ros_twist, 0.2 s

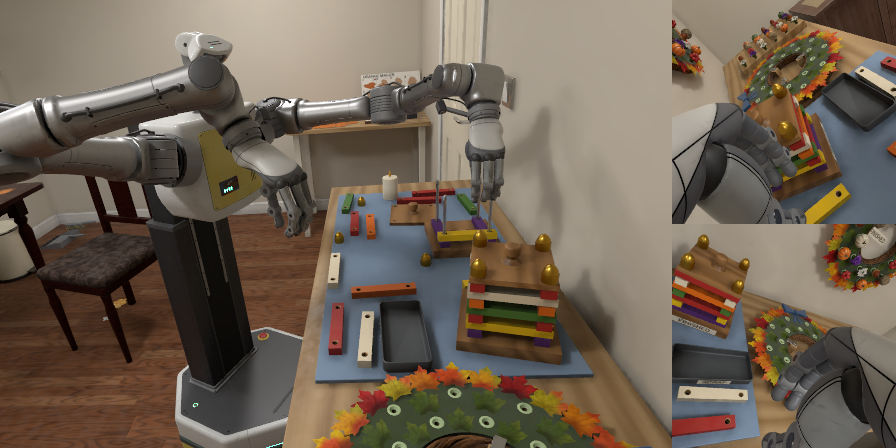R 543 -339 260, 0 0 -100, 98 -17 0, 30, tips 15 27 134, 25 74 136, 7 73 136, -11 75 132. L 787 0 216, 0 0 -100, -36 93 0, 30, tips 15 -27 134, 25 -74 135, 6 -74 135, -11 -75 131. Base. Camera 954 -881 558, -46 78 -42, 88 47 -8

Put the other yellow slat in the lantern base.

right_twist: {linear: {x: 0.000, y: 0.000, z: 0.000}, angular: {x: 0.00, y: 0.00, z: 0.00}}
right_gripper: {position: 0.030}
right_thumb: {thumb_x: 0.000, thumb_y: 0.000, thumb_z: 0.000}
right_index: {index_x: 0.000, index_y: 0.000, index_z: 0.000}
right_middle: {middle_x: 0.000, middle_y: 0.000, middle_z: 0.000}
right_ring: {ring_x: 0.000, ring_y: 0.000, ring_z: 0.000}
left_twist: {linear: {x: 0.058, y: -0.048, z: -0.134}, angular: {x: 0.00, y: 0.01, z: 0.13}}
left_gripper: {position: 0.030}
left_thumb: {thumb_x: 0.000, thumb_y: 0.000, thumb_z: 0.000}
left_index: {index_x: 0.000, index_y: 0.000, index_z: 0.000}
left_middle: {middle_x: 0.000, middle_y: 0.000, middle_z: 0.000}
left_ring: {ring_x: 0.000, ring_y: 0.000, ring_z: 0.000}
cmd_vel: {linear: {x: 0.000, y: 0.000}, angular: {z: 0.00}}
